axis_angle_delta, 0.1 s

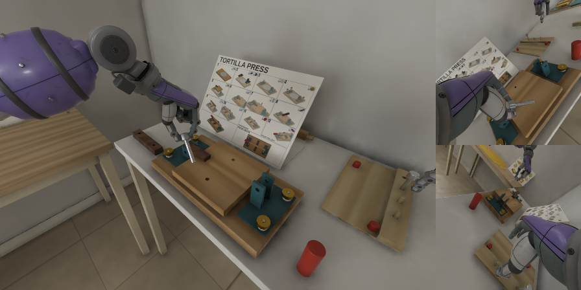R 510 -324 157, 14 -2 -99, 28 96 2, 47, tips 15 5 125, 15 90 125, 6 43 74, -10 40 66. L 543 199 183, 0 1 -100, -66 75 1, 8, tips 16 -30 124, 16 -62 125, 7 -45 62, -10 -43 56. Base. Camera 179 22 444, 78 20 -59, 25 -97 0

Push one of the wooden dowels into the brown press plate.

right position: 5.1 -1.8 -3.4; rotation: -0.17 -0.98 -0.13 7.3; gripper: 3.2; thumb: 0.0 1.1 0.0; index: 0.0 -1.2 0.0; middle: 0.0 0.0 0.0; ring: 0.0 0.0 0.0
left position: 0.0 0.0 0.0; gripper: 0.0; thumb: 0.1 -1.6 -0.5; index: 0.2 1.5 -0.5; middle: 0.0 0.0 0.0; ring: 0.0 0.0 0.0
base: 0.0 0.0 0.0
